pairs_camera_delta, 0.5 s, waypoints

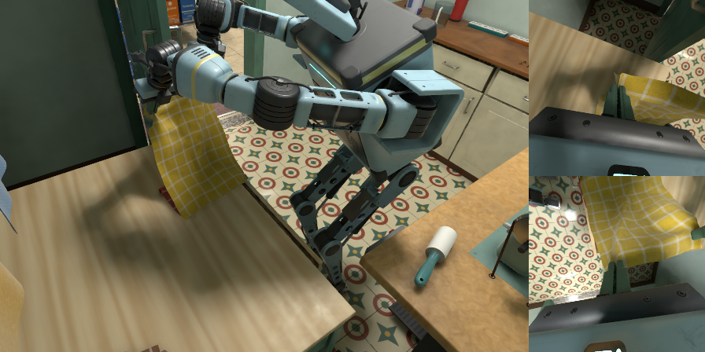R -197 -301 1095, -23 78 58, -69 29 -67, 2. L -329 -196 1012, -41 46 79, 71 -38 60, 3. Base. Camera 974, 4 -74 -68

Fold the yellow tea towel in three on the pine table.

R: position x=-1 y=-1 z=+1 rotation rx=+0.3 ry=+0.1 rz=+0.2 grip=+2 | L: position x=-2 y=-1 z=+1 rotation rx=+0.5 ry=-0.4 rz=-0.1 grip=+3 | base forward=+0 left=+0 turn_left=+0.0
